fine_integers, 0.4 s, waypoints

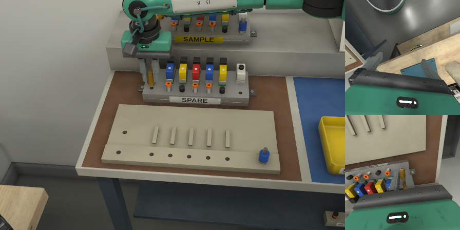R 754 -215 56, 0 0 -100, 82 57 0, 16. L 497 316 220, 0 0 -100, 0 100 0, 110. Base. Camera 226 255 636, 49 -50 -72, -75 -66 -5
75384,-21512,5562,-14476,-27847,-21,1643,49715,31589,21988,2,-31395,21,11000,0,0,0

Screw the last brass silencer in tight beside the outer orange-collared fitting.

75431,-21425,4767,-14483,-27852,-39,119,49713,31651,21973,2,-31405,11,11000,16,-33,8
